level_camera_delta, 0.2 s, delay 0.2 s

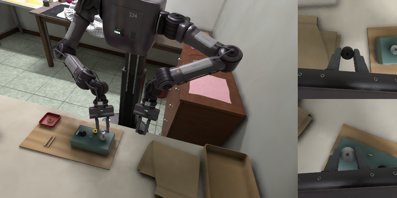R -107 704 500, 17 82 -55, -96 0 -30, 33. L 72 646 479, -13 85 -51, -95 4 31, 27. Camera 840, 11 67 73, 99 -17 0

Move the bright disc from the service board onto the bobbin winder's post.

R500510501500500500494 L500500500500500500488
